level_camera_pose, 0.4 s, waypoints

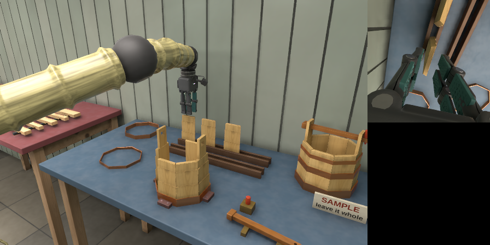R 12 384 1130, 0 100 0, -54 0 -84, 29. Camera 563, -1 37 93, 100 3 0
R503596532500600500446500416029

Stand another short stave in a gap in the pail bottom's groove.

R503605533499600500447500415029
